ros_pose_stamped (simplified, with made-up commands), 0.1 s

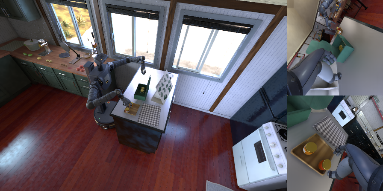R 520 -342 108, 0 -14 -99, 100 0 0, 63, tips 15 8 124, 24 86 125, 6 86 125, -10 40 66, -21 39 59. L 581 264 165, 41 -20 -89, 8 98 -18, 45, tips 15 -17 124, 21 -76 125, 4 -76 125, -12 -77 121, -28 -79 109. Base. Camera 884 -1241 1327, -13 67 -73, 97 23 4
right_pose: {position: {x: 0.5202, y: -0.3417, z: 0.1080}, orientation: {x: 0.705, y: 0.706, z: -0.049, w: 0.051}}
right_gripper: {position: 0.0630}
right_thumb: {thumb_x: 0.0150, thumb_y: 0.0078, thumb_z: 0.1242}
right_index: {index_x: 0.0241, index_y: 0.0860, index_z: 0.1252}
right_middle: {middle_x: 0.0063, middle_y: 0.0857, middle_z: 0.1250}
right_ring: {ring_x: -0.0100, ring_y: 0.0402, ring_z: 0.0659}
right_little: {little_x: -0.0210, little_y: 0.0386, little_z: 0.0592}
left_pose: {position: {x: 0.5810, y: 0.2645, z: 0.1649}, orientation: {x: 0.019, y: 0.971, z: -0.099, w: 0.214}}
left_gripper: {position: 0.0447}
left_thumb: {thumb_x: 0.0148, thumb_y: -0.0167, thumb_z: 0.1240}
left_index: {index_x: 0.0207, index_y: -0.0764, index_z: 0.1251}
left_middle: {middle_x: 0.0040, middle_y: -0.0764, middle_z: 0.1251}
left_ring: {ring_x: -0.0123, ring_y: -0.0767, ring_z: 0.1215}
left_little: {little_x: -0.0278, little_y: -0.0794, little_z: 0.1094}
base: {forward: 0.0000, left: 0.0000, turn_left: 0.000}

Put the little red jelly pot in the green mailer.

right_pose: {position: {x: 0.5180, y: -0.3507, z: 0.1069}, orientation: {x: 0.705, y: 0.705, z: -0.051, w: 0.052}}
right_gripper: {position: 0.0634}
right_thumb: {thumb_x: 0.0151, thumb_y: 0.0075, thumb_z: 0.1242}
right_index: {index_x: 0.0241, index_y: 0.0862, index_z: 0.1252}
right_middle: {middle_x: 0.0063, middle_y: 0.0859, middle_z: 0.1250}
right_ring: {ring_x: -0.0100, ring_y: 0.0402, ring_z: 0.0661}
right_little: {little_x: -0.0206, little_y: 0.0387, little_z: 0.0591}
left_pose: {position: {x: 0.5811, y: 0.2649, z: 0.1646}, orientation: {x: 0.019, y: 0.972, z: -0.099, w: 0.214}}
left_gripper: {position: 0.0451}
left_thumb: {thumb_x: 0.0146, thumb_y: -0.0173, thumb_z: 0.1245}
left_index: {index_x: 0.0207, index_y: -0.0763, index_z: 0.1250}
left_middle: {middle_x: 0.0038, middle_y: -0.0759, middle_z: 0.1255}
left_ring: {ring_x: -0.0123, ring_y: -0.0764, ring_z: 0.1214}
left_little: {little_x: -0.0277, little_y: -0.0789, little_z: 0.1090}
